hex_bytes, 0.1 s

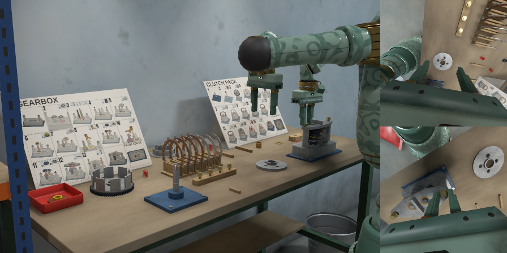R 431 326 1532, 0 100 -2, -88 -1 -47, 22. L 242 249 1369, -1 100 0, -66 -1 75, 67. Base. Camera 466, 0 22 98, 100 0 0

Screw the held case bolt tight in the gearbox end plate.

8017FF8007F47F456ECCF800800800800800800637800800800
